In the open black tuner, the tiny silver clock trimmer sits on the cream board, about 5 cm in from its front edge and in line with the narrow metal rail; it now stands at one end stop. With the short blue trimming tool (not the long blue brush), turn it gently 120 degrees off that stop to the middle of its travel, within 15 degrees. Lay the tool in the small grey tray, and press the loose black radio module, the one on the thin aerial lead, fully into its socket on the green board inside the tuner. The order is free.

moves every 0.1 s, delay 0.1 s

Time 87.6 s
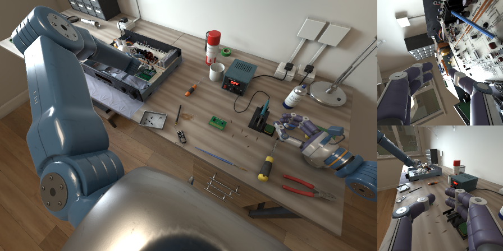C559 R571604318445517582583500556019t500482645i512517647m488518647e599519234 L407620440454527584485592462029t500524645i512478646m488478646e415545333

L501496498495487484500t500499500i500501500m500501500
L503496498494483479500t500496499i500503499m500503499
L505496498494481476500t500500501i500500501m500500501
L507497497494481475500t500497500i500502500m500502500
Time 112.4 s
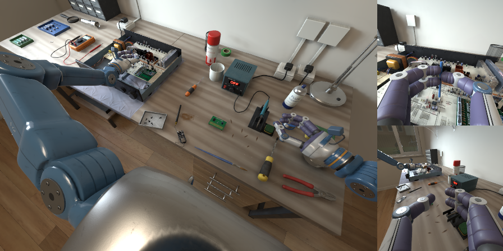C559 R571604318445517582583500556019t500482645i512517647m488518647e599519235 L422623437528517594596500471000t500509630i512493631m488493631e389561318

L494496494500503500500
hold
L494496495500500500500
L494496495500497500500
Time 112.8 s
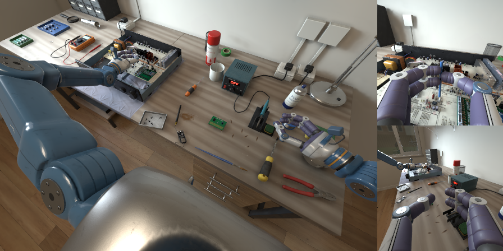C559 R571604318445517582583500556019t500482645i512517647m488518647e599519235 L422623436532516593595500468000t500509630i512494631m488494631e389561318

L494497494500495500500
L494497494499495501500
L494497494499496501500
hold
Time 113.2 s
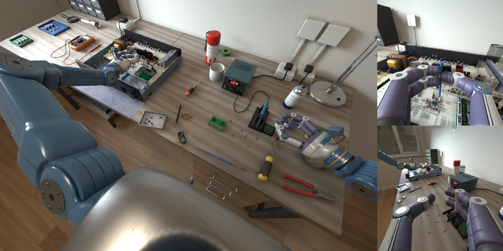C559 R571604318445517582583500556019t500482645i512517647m488518647e599519235 L422623437527517595596500473000t500509630i512494631m488494631e389561318

hold
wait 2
L494496495
hold
L494495494
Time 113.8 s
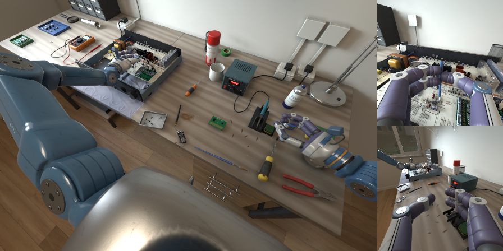C559 R571604318445517582583500556019t500482645i512517647m488518647e599519235 L422623437526517595596500474000t500509630i512494631m488494631e389561318

L494494494
hold
Lt500487490i500510493
hold
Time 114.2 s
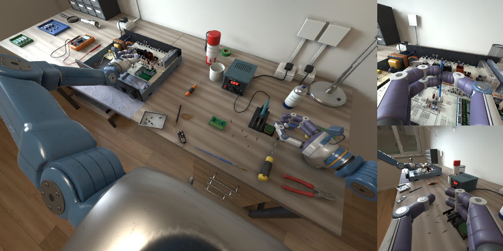C559 R571604318445517582583500556019t500482645i512517647m488518647e599519234 L422623436526517595596500474000t500510630i512494630m488494630e388561317

hold
hold
L494494494500500500500
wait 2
L495493494
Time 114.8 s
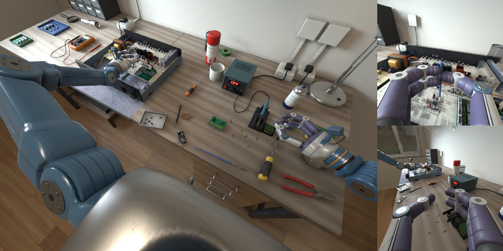C559 R571604318445517582583500556019t500482645i512517647m488518647e599519234 L422623436527517595596500473000t500510630i512494630m488494630e388561317

L494493494
hold
hold
hold
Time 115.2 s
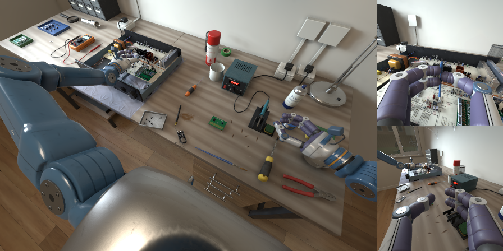C559 R571604318445517582583500556019t500482645i512517647m488518647e599519234 L421622437526517595596500473000t500510630i512494630m488494630e388562317

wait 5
L495494493
hold
Lt500486489i500510494m500509495
hold
hold
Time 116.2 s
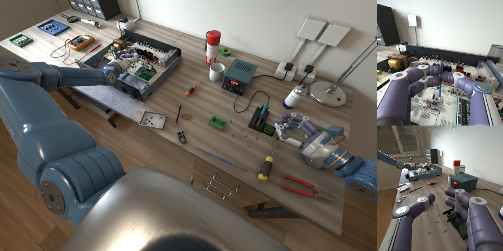C559 R571604318445517582583500556019t500482645i512517647m488518647e599519234 L422622436527517595596500473000t500509630i512494630m488494630e388562316

L495494493500500500500
L495495493500501500500
L495496494500502500500
L495496494500502501500
hold
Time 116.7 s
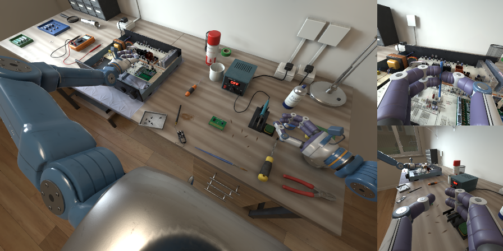C559 R571604318445517582583500556019t500482645i512517647m488518647e599519235 L422623436528516594596499471000t500509630i512494630m488494630e388562317

L494495494500501500500
L494495494
hold
hold
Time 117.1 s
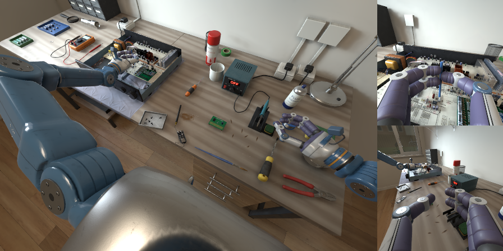C559 R571604318445517582583500556019t500482645i512517647m488518647e599519235 L422623436531516594595499469000t500509630i512494630m488494630e388562317

hold
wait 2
L495495495
L495495495500495501500
L495495495500491501500
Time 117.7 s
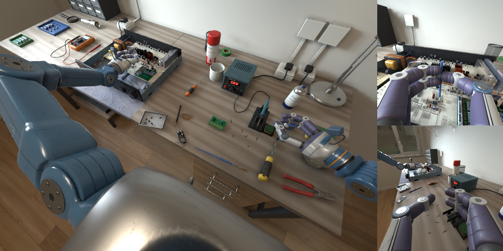C559 R571604318445517582583500556019t500482645i512517647m488518647e599519235 L422623436530516594595500470000t500509630i512494630m488494630e389561317

L495495494499489500500
L495495494499488500500
L494496495500488500500t500486488i500509495
L495496495500489500500
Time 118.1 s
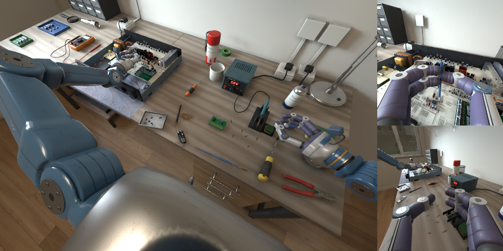C559 R571604318445517582583500556019t500482645i512517647m488518647e599519235 L421623436515517597599500485000t500509630i512494631m488493631e390559319

hold
hold
L494496495500499500500
hold
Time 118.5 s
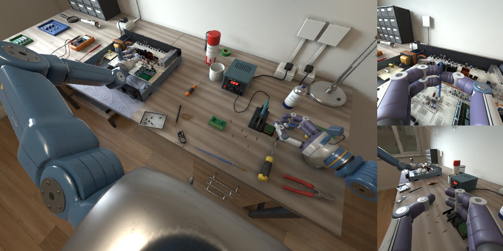C559 R571604318445517582583500556019t500482645i512517647m488518647e599519235 L421623436508517598600499492000t500509630i512493631m488493631e393557321

hold
L495496496499495501500
L495496496499491501500
L495497496500489501500
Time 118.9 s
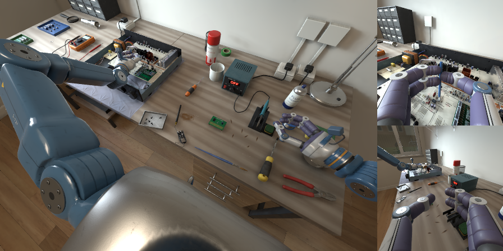C559 R571604318445517582583500556019t500482645i512517647m488518647e599519235 L421623436503517598600499497000t500509630i512493631m488493631e394556322

L495497496500489501500
L495498496500489500500
L496498497500489500500
L496498497500489501500
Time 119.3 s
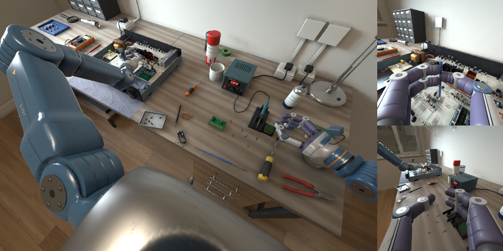C559 R571604318445517582583500556019t500482645i512517647m488518647e599519234 L420623436488517598599499512000t500509630i512493631m488493631e402552327

L497498497500490501500
L497499498500493501500
hold
hold
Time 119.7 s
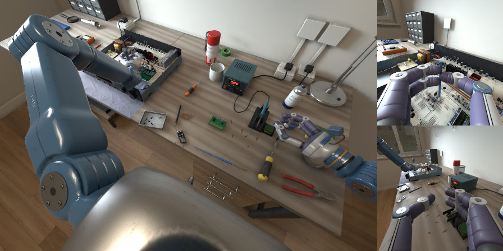C559 R571604318445517582583500556019t500482645i512517647m488518647e599519235 L420623436477516596597500524000t500509630i512493631m488493631e411549332

L496499497499500500500
hold
Lt500487490i500511493
L496499498
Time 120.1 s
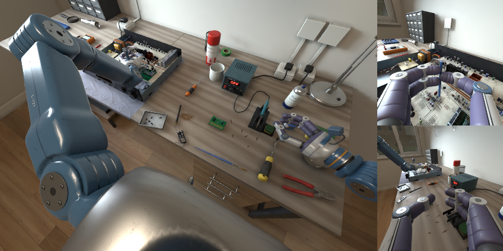C559 R571604318445517582583500556019t500482645i512517647m488518647e599519235 L420623436476516596597500524000t500509630i512493631m488493631e411549332

hold
L496499498500499500500t500486488i500512492m500512492
L496499498500495500500t500484487i500513491
L496499498500491500500m500513491
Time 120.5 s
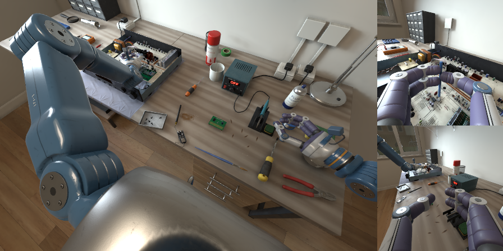C559 R571604318445517582583500556019t500482645i512517647m488518647e599519235 L420623436475516595597499525000t500509629i512493631m488493631e412549332

L497499498500489501500
L497499498500489501500
L497499498500492500500
L497499498500497500500
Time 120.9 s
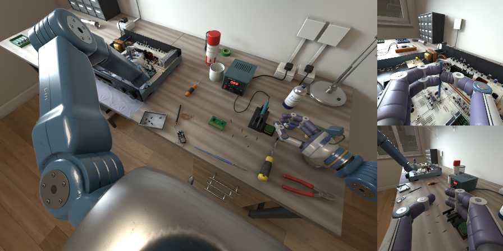C559 R571604318445517582583500556019t500482645i512517647m488518647e599519235 L420623436462516591592500539000t500509629i512493631m488493631e421547336

hold
hold
hold
L496499498500504500500t500486489i500512492m500512492
L496498498500507500500t500487490
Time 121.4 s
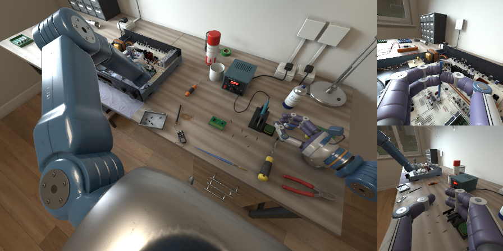C559 R571604318445517582583500556019t500482645i512517647m488518647e599519235 L420623436461516591592500540000t500509629i512493631m488493631e422547336

L496497498500506500500t500488491i500511493m500511493
L497495498500504500500i500510493m500510493
L497492498t500489492m500509494
L497490498500501501500i500510494
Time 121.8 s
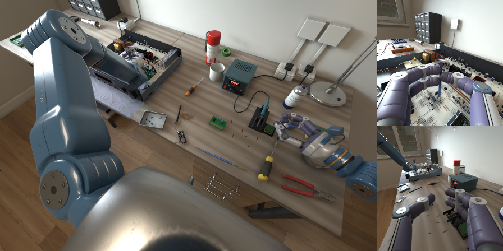C559 R571604318445517582583500556019t500482645i512517647m488518647e599519234 L420623436468516593594499533000t500509630i512493631m488493631e418547334

L496491498i500509494
L496494498
hold
hold
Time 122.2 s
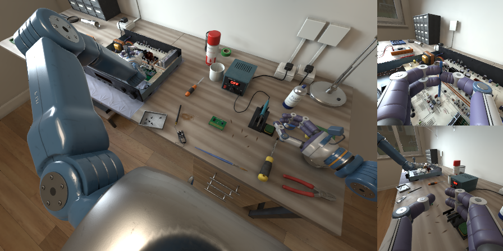C559 R571604318445517582583500556019t500482645i512517647m488518647e599519235 L420620436468515594595500532000t500509630i512493631m488493631e415546333

L497497497
hold
hold
Lt500490493
hold
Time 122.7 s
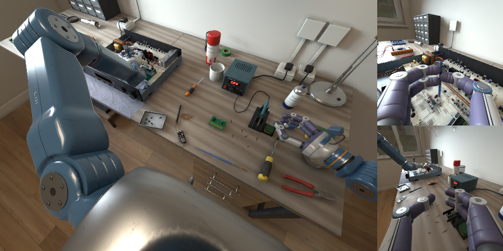C559 R571604318445517582583500556019t500482645i512517647m488518647e599519234 L420620436469515594595500532000t500509630i512493631m488493631e415546333

hold
hold
hold
L496498498
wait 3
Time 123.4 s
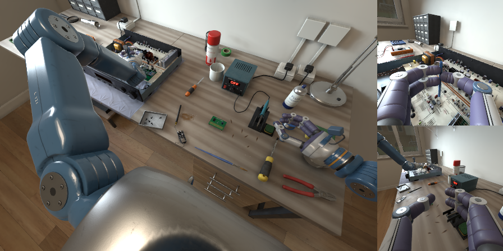C559 R571604318445517582583500556019t500482645i512517647m488518647e599519234 L420620436469515594595500532000t500509630i512493631m488493631e415546333

L498492499501499492500
L500487500502499482500
L503487502504498470500
L505491504506497460500
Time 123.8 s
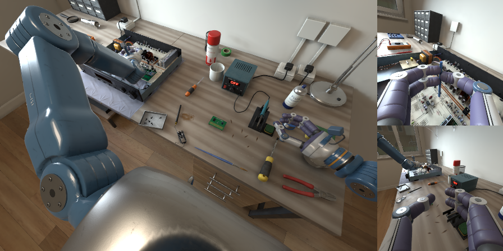C559 R571604318445517582583500556019t500482645i512517647m488518647e599519234 L421618437471519594593482533000t500509630i512493631m488493631e413545331

L507493506506497457500
L509493507506497456500
L511497508506497455500
L512501508506497456500
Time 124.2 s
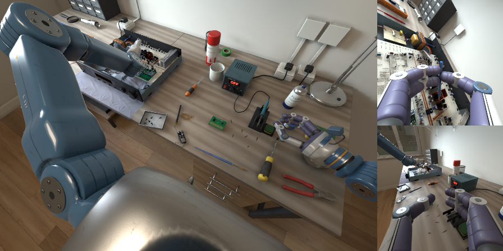C559 R571604318445517582583500556019t500482645i512517647m488518647e599519234 L426616440481526595562429532000t500509630i512493631m488493631e411543329

L511503507505498462500
L509502506504498470500
L505501504503499478500
L502500501502499486500
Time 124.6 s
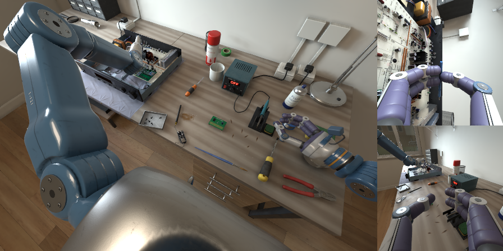C559 R571604318445517582583500556019t500482645i512517647m488518647e599519234 L432618445492527596517406528000t500509630i512493631m488493631e414543331

L500499499
L498498498501500498500
hold
hold
